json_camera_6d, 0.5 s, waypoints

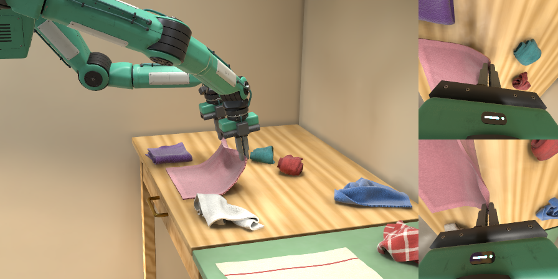R 104 48 1835, 17 93 32, 95 -24 19, 4. L 43 -13 2040, 17 93 33, 95 -25 20, 4. Base. Camera 846, 0 -95 -30
{"right": {"position": [0.104, 0.048, 1.835], "rotation": [-0.256, -0.273, 0.927, 0.952, -0.236, 0.194], "gripper": 0.004}, "left": {"position": [0.043, -0.013, 2.040], "rotation": [-0.267, -0.280, 0.922, 0.948, -0.248, 0.199], "gripper": 0.004}, "base": [0.000, 0.000, 0.000]}

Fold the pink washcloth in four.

{"right": {"position": [0.090, 0.047, 1.830], "rotation": [-0.255, -0.272, 0.928, 0.942, -0.284, 0.176], "gripper": 0.004}, "left": {"position": [0.028, -0.015, 2.036], "rotation": [-0.267, -0.278, 0.923, 0.938, -0.296, 0.182], "gripper": 0.005}, "base": [0.000, 0.000, 0.000]}
